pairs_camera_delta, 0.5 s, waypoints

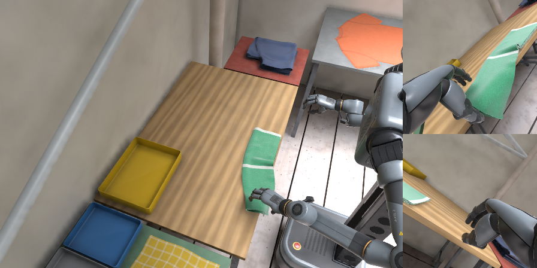R 557 -131 1650, -58 30 76, -70 -66 -27, 23, tips 17 27 124, 25 67 124, 6 67 125, -14 67 121. L 264 288 1315, -18 47 86, 68 69 -23, 81, tips 17 2 124, 28 -95 125, 6 -96 125, -17 -95 121. Base. Camera 1234, 0 -66 -75

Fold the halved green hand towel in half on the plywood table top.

R: position x=+0 y=+0 z=+0 grip=+1 thumb thumb_x=+0 thumb_y=+0 thumb_z=+0 index index_x=+0 index_y=+0 index_z=+0 middle middle_x=+0 middle_y=+0 middle_z=+0 ring ring_x=+0 ring_y=+0 ring_z=+0 | L: position x=-5 y=+11 z=-10 rotation rx=+7.7 ry=+0.8 rz=+13.1 thumb thumb_x=+0 thumb_y=-1 thumb_z=+0 index index_x=+0 index_y=+1 index_z=+0 middle middle_x=+0 middle_y=+0 middle_z=+0 ring ring_x=+0 ring_y=+0 ring_z=+0
